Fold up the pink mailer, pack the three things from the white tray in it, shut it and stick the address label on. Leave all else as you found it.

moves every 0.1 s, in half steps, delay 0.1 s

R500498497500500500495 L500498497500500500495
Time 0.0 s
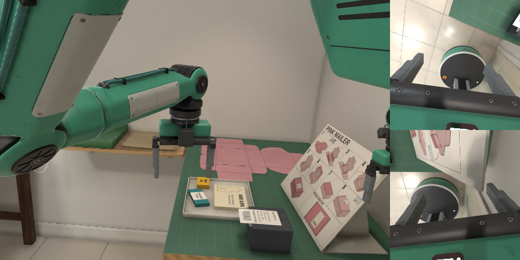C517 R629596437499600500599500514110e641554345 L498581426500600500599500514110e447531347

R477482489510500501500 L504492490509500503500
R441458478521500504486 L513482477521500504489
R415440468528500505500 L519474465530500503500
R411434463533500503490 L519470463533500503490
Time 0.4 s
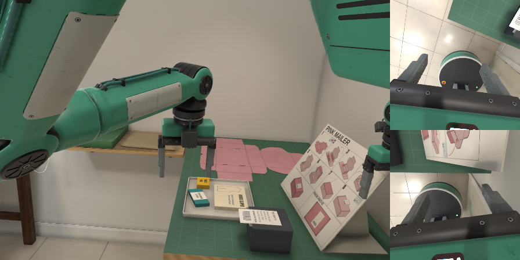C517 R616587433497599516599500514086e638556337 L501577421498599517599500514086e444532341

R410434465534500504500 L519470465533500503500
R411438469531500505485 L519472468531500505484
R413438470531500505500 L522472468531500505500
R413436470531500505500 L522470468531500505500
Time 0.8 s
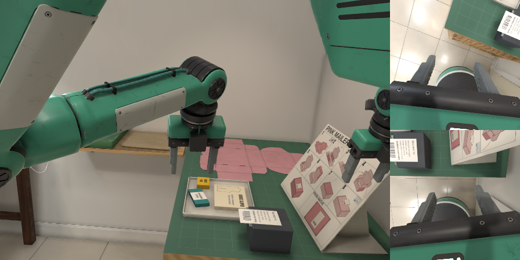C517 R599575427495593537599500514070e630558324 L504572415495593536599500514069e440533331

R435452475524500503500 L516476474524500503500
R470476485
L503498497
hold
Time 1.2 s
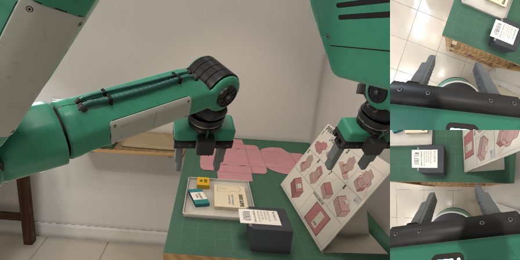C517 R590568423494588546599499513070e626558319 L506569412494588546599500514069e440534327

hold
hold
hold
R504498493 L501496493
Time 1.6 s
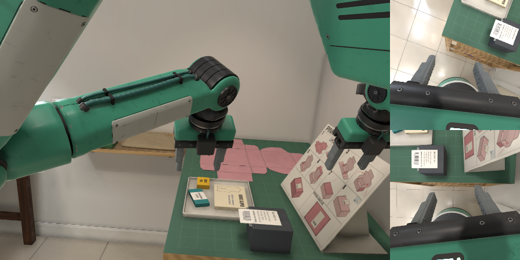C517 R590569424494588546599500513070e626558319 L506569412494589546599500514069e440534327

R503498494 L503496494
hold
hold
hold
hold
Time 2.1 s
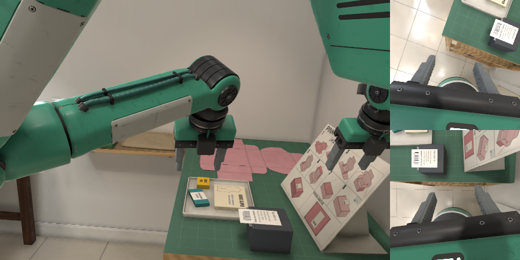C517 R591569423494589546599500513070e627558319 L506568411494589546599500514069e439534327

Le518518484
Le544542465
L503498497e562554451
Le572554452
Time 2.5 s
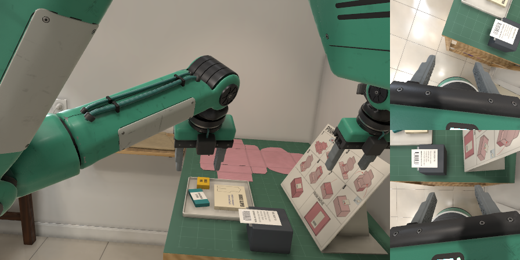C517 R590568423494589546599500513070e627558319 L506568411494589546599500514069e447541321

L503498500501500501500e576550454
Le583548455
L501498499e590544456
Le595538460
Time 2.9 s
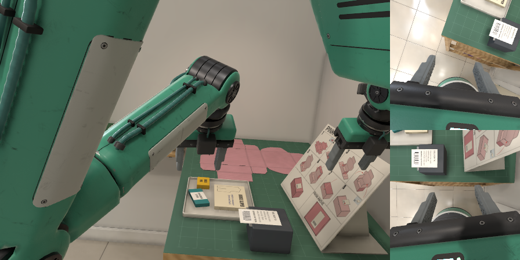C517 R591568423494589546599500513070e627558319 L507568412494589546599500513069e465551311

Le599534464
Le602528470
Le604522474
Le569510485
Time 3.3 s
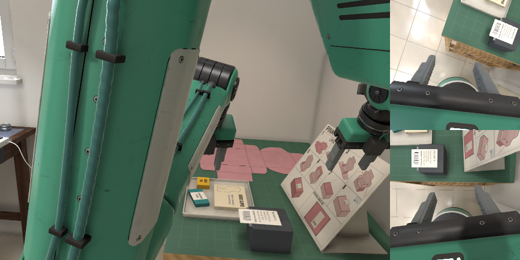C517 R591568423494589546599500513070e626558319 L507568411494589546599500514069e486557304

hold
hold
hold
R500502497 L500502497
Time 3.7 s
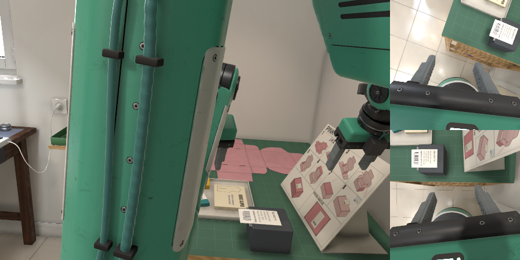C517 R591569423494589546599500513070e626558319 L506568411494589546599500514069e489557303

R503512497e499514499 L501512499e500514500
R503526497e500530500 L501524499e500530503
R500538497e500540500 L501536499e500540503
R500546500e501542499 L501546499e500542497
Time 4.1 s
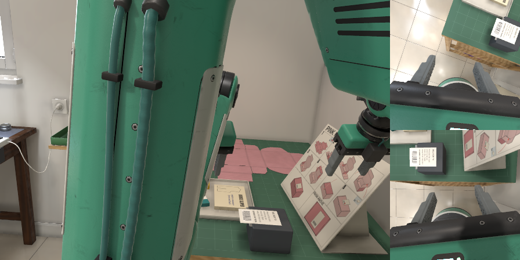C517 R591574423494588546599500513070e627563319 L507574411493588546599500514069e489562303

R500550500e501542496 L500552497e500542494
R500546497e500542497 L500546497e500542497
R500538497e500540500 L500538497e499540501
R500536497e500540500 L501536499e500540503
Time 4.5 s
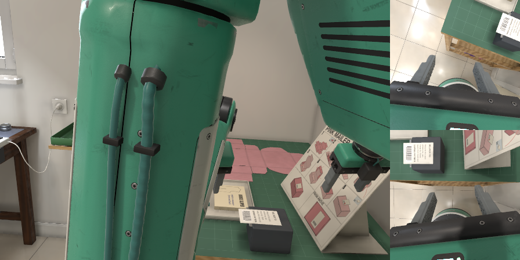C517 R591585423494588546599500513070e627572318 L507585411493588546599500514069e489571302

R501536499e501540501 L501538499e500540503
R501540499e500542500 L501540499e500542500
R501540499e500542500 L500540497e499542501
R500538497e499542501 L499536499e500542503
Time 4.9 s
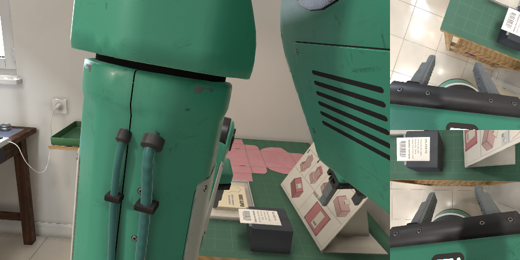C517 R591593423494589546599500513070e627580318 L507593411493588546599500514069e489580302

R500538497e499542501 L500538500e500542503
R499538499e499542501 L501538499e500542503
R500536500e500540503 L501538499e500540500
R501536499e501540501 L500536497e500540500
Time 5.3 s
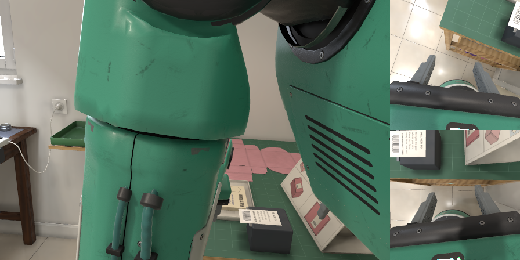C517 R591601423494588546599500513070e627589318 L507601411493588546599500514069e489589303

R501532499e500540503 L500530497e500540503
R500520497e499534504 L501520499e500534506
Re499518504 Le500518506
hold
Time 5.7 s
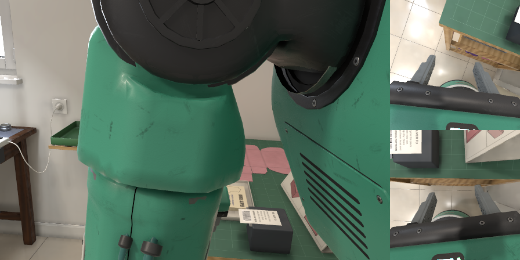C517 R591606423494589546599500513070e626596319 L507606412493588546599500514069e489595303

L500498497
hold
R501500499
B500501500
B502504499
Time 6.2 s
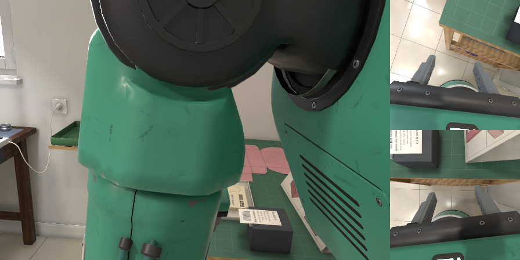C517 R591606423494589546599500513070e626595319 L507606411493588546599500514069e489595303

B506510496
B510517494
B514524492
B518531489
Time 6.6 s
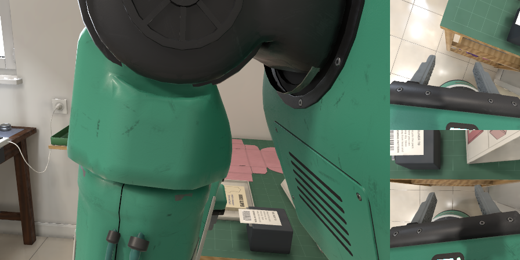C517 R587606425494588546599500512070e620596321 L503606414494588546599500513069e482595308

B521537487
B524542485
B527546484
B530551482
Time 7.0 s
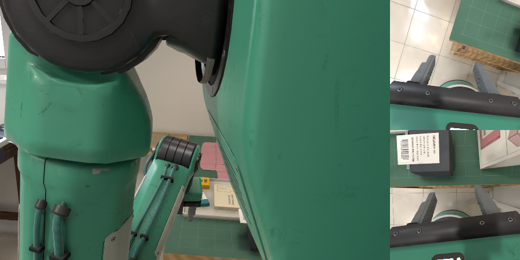C517 R573606432497588546600500508070e602596326 L488606426496588547600500508069e464595319

B532554481
B534557480
B536560479
B536562479
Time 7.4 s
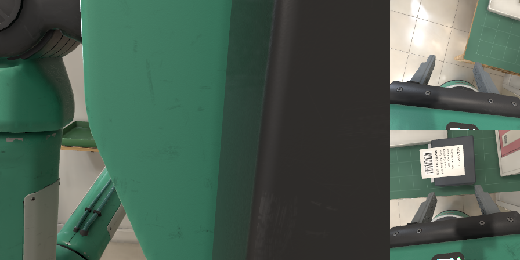C517 R557606441499589547600500502070e578596335 L472606439499588547600500503069e440595336

B537563478
B537562478
B537563478
B537562479
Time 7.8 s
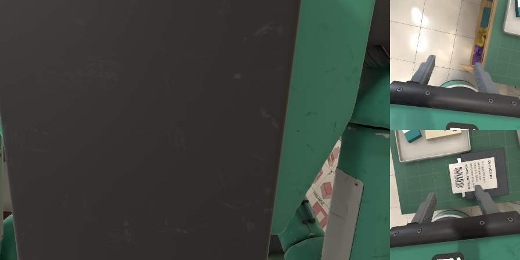C517 R538606454502589547600500496070e552595347 L453606457502588547600500496069e414595357

B536560479
B533556480
B531552481
B529549483
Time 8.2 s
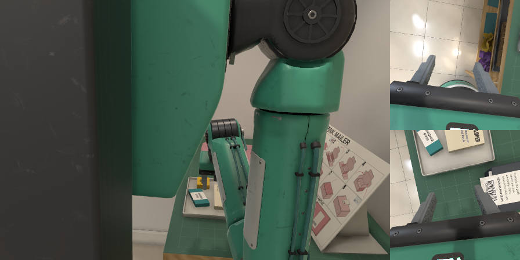C517 R521606467505589546599499490070e529596359 L436606476505589546600500490069e392595377

B527546484
B523540486
B520534488
B516528490
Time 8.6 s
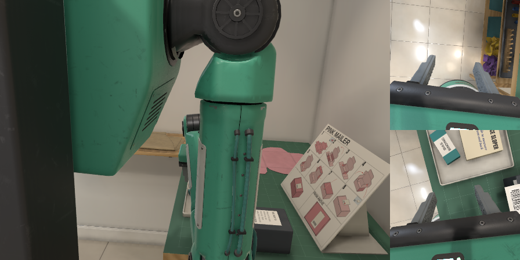C517 R508606477507589546599499485070e513595368 L424606490507589546599500486069e377595392

B512522493
B509515495
B505509497
B503504497
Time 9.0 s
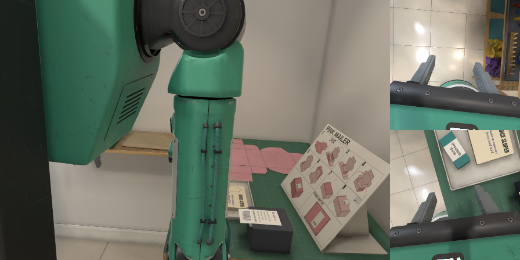C517 R503606482508589546599500483070e506595372 L419606496508588546599500484069e371595398

B505507492
B511514483
B518523473
B524530464
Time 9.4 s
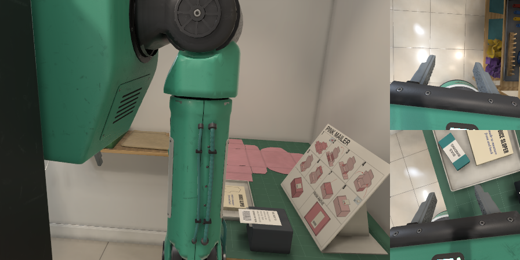C517 R505606483509588546598500480070e502595375 L421605500509588546598501480069e367595407

B529537457
B534543449
B538547443
B542550439
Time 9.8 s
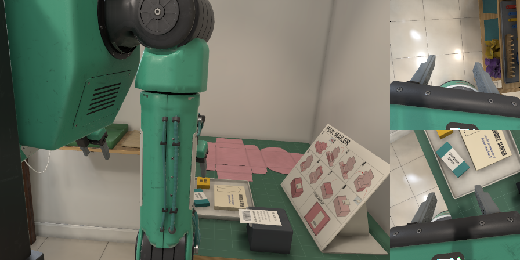C517 R505606491517588544593500464070e487596383 L426606521516588544594500465069e359595435

B543552437
B545554435
B544553436
B542551439
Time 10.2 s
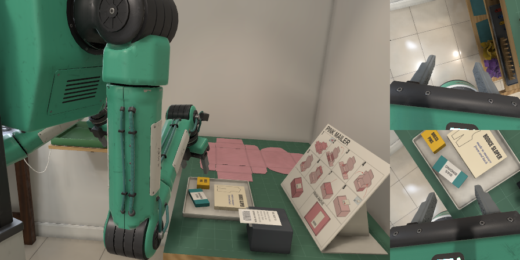C517 R508606499524589540586500450070e471596397 L435606542523588540586500450069e355595472

B540548442
B537544446
B532539452
B526533461
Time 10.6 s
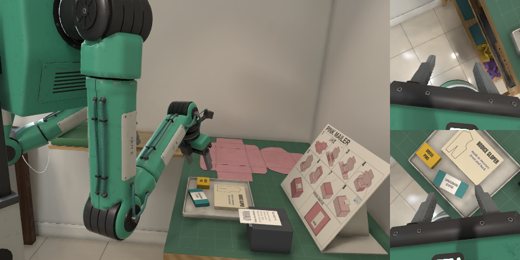C517 R513606506530589535577500436070e459595411 L447606561530589536577500436069e356595503

B520526470
B514518479
B507509488
B504505494
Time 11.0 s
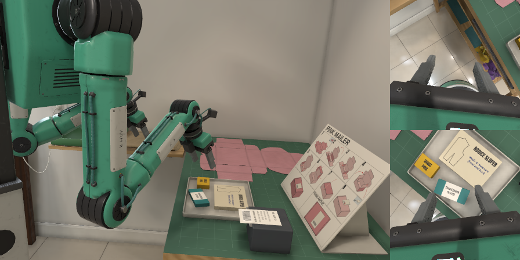C517 R515606509533589533571500430070e455595417 L455606569533589533571500430069e359595517

B505508491
B511515483
B518523473
B524531464
